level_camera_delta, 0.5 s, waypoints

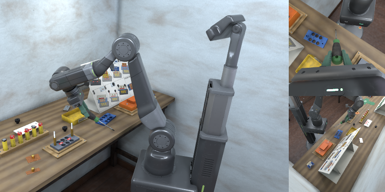R -235 663 1201, 50 87 5, 10 0 -99, 32. Base. Camera 1587, 3 41 91, 100 -8 0

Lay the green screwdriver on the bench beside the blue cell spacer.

R472565497499500504493 B501500500
